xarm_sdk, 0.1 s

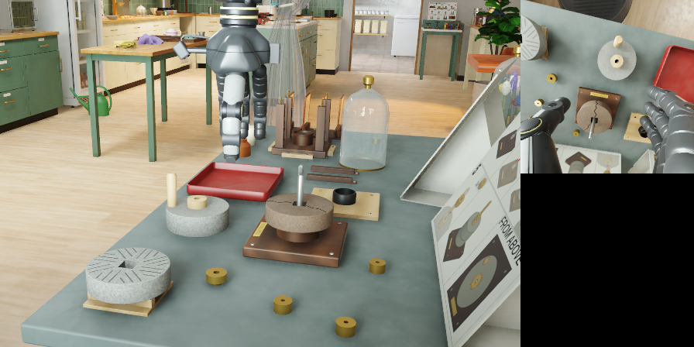R 589 65 969, 0 -1 -100, 12 99 -1, 128, tips 0 -77 176, 30 74 178, 0 75 178, -30 74 178. Camera 588 -851 1190, 4 95 -30, 100 -4 2
arm.set_servo_cartesian([589.2, 64.7, 969.0, -179.7, -0.2, 173.3])
arm.set_gripper_position(713)
arm.move_thumb(0.0, -76.5, 175.6)
arm.move_index(30.3, 74.4, 178.4)
arm.move_middle(0.0, 74.6, 178.0)
arm.move_ring(-30.3, 74.0, 178.4)

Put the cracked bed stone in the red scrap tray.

arm.set_servo_cartesian([641.4, 39.9, 967.8, -179.7, -0.2, 173.2])
arm.set_gripper_position(714)
arm.move_thumb(0.0, -76.5, 175.7)
arm.move_index(30.3, 74.8, 178.3)
arm.move_middle(0.0, 74.3, 178.0)
arm.move_ring(-30.3, 74.4, 178.3)
